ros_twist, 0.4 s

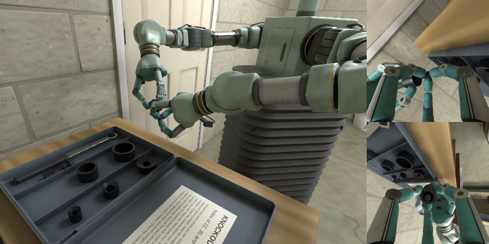R 569 196 893, -6 64 -77, -99 6 13, 26, tips 0 -20 145, 19 11 146, -18 11 145. L 558 224 858, 66 -55 -52, -17 57 -80, 10, tips 0 13 131, 11 -6 132, -12 -6 132. Camera 574 751 1116, -15 -88 -45, -99 14 5

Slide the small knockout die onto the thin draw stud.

right_twist: {linear: {x: -0.004, y: 0.010, z: -0.011}, angular: {x: 0.00, y: 0.00, z: 0.00}}
right_gripper: {position: 0.011}
right_thumb: {thumb_x: 0.000, thumb_y: 0.000, thumb_z: 0.000}
right_index: {index_x: 0.000, index_y: 0.000, index_z: 0.000}
right_middle: {middle_x: 0.000, middle_y: 0.000, middle_z: 0.000}
left_twist: {linear: {x: 0.000, y: 0.000, z: 0.000}, angular: {x: 0.00, y: 0.00, z: 0.00}}
left_gripper: {position: 0.000}
left_thumb: {thumb_x: 0.000, thumb_y: 0.000, thumb_z: 0.000}
left_index: {index_x: 0.000, index_y: 0.000, index_z: 0.000}
left_middle: {middle_x: 0.000, middle_y: 0.000, middle_z: 0.000}
